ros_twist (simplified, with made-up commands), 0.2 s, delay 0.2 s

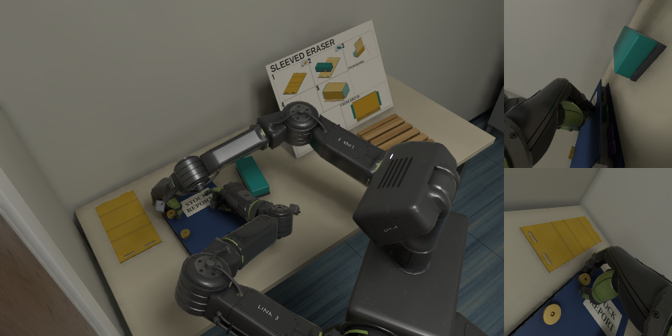R 622 -54 846, -1 0 -100, 99 -13 -1, 27, tips 14 26 124, 24 68 125, 6 67 125, -10 40 62, -21 39 56. L 509 -130 841, 70 12 -70, -61 59 -52, 0, tips 12 -46 122, 21 -51 126, 4 -51 127, -12 -47 122, -28 -85 109. Base. Camera 60 478 1748, 34 -61 -72, -90 -42 -7

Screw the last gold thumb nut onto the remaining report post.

right_twist: {linear: {x: 0.002, y: 0.000, z: 0.001}, angular: {x: 0.02, y: -0.02, z: 0.52}}
right_gripper: {position: 0.006}
right_thumb: {thumb_x: 0.002, thumb_y: 0.024, thumb_z: -0.006}
right_index: {index_x: -0.005, index_y: 0.000, index_z: 0.000}
right_middle: {middle_x: 0.000, middle_y: -0.006, middle_z: -0.003}
right_ring: {ring_x: 0.000, ring_y: 0.005, ring_z: -0.010}
right_little: {little_x: -0.002, little_y: 0.005, little_z: -0.007}
left_twist: {linear: {x: 0.000, y: 0.000, z: 0.000}, angular: {x: 0.00, y: 0.00, z: 0.00}}
left_gripper: {position: 0.000}
left_thumb: {thumb_x: 0.000, thumb_y: 0.000, thumb_z: 0.000}
left_index: {index_x: 0.000, index_y: 0.000, index_z: 0.000}
left_middle: {middle_x: 0.000, middle_y: 0.000, middle_z: 0.000}
left_ring: {ring_x: 0.000, ring_y: 0.000, ring_z: 0.000}
left_little: {little_x: 0.000, little_y: 0.000, little_z: 0.000}
cmd_vel: {linear: {x: 0.000, y: 0.000}, angular: {z: 0.00}}
